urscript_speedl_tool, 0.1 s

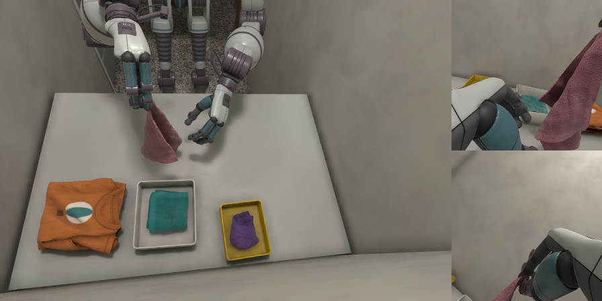R -129 467 329, 7 77 -64, 24 -64 -73, 0, tips 22 53 153, 32 68 155, 7 58 153. L -20 691 392, -68 66 -30, -30 12 95, 44, tips 21 -26 153, 30 -90 154, 6 -90 154. Base. Camera 822, 12 90 42, 99 -13 0

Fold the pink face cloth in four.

speedl(in_tool([0.000, 0.000, 0.000, 0.00, 0.00, 0.00]), a=5) # right
rq_move(254) # right
set_thumb([0.000, 0.000, 0.000]) # right
set_index([0.000, 0.000, 0.000]) # right
set_middle([0.000, 0.000, 0.000]) # right
speedl(in_tool([0.001, -0.022, -0.010, 0.00, 0.00, 0.00]), a=5) # left
rq_move(163) # left
set_thumb([0.000, -0.015, -0.001]) # left
set_index([0.000, 0.000, 0.000]) # left
set_middle([0.000, 0.012, -0.001]) # left
set_base([0.000, 0.000, 0.00])
